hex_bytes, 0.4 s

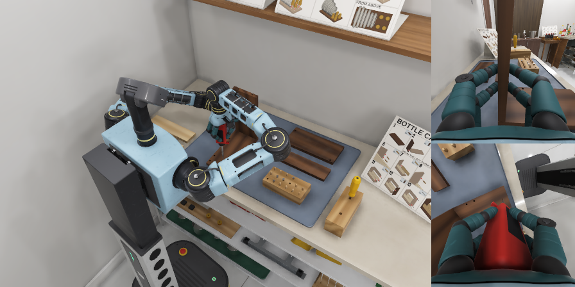R -59 1044 1091, -2 100 0, -85 -2 -53, 16, tips 21 -15 128, 19 17 129, -19 17 129, -19 -17 129. L 13 1128 1304, 82 2 -57, -58 6 -82, 9, tips 19 13 130, 19 -12 130, -19 -12 130, -19 12 130. Base. Camera 1291, -6 71 71, 100 8 0

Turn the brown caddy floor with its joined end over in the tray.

800800800800800800FE28008008008008008008008008008008008007647E18068007E97CDFFF800800800800800800800800800800800800800800800
